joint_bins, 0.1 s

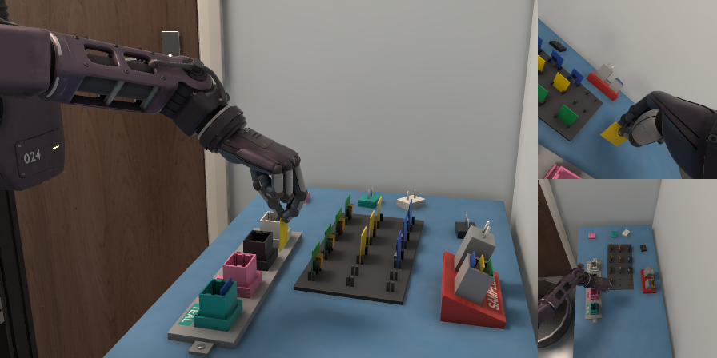R joints 116 43 -118 108 57 -58 80, 578 -139 132, 18 0 -98, 98 -2 18, 0, tips 13 36 103, 20 43 105, 6 44 104, -8 34 50, -18 33 45. Torso joints 500. Base. Camera 772 -839 400, -28 91 -29, 96 29 -2

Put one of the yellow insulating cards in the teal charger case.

132 143 125 141 124 127 125 2 128 128 128 128 128 128 128 128 128 128 128 128 128 128 128 129 128 128 128
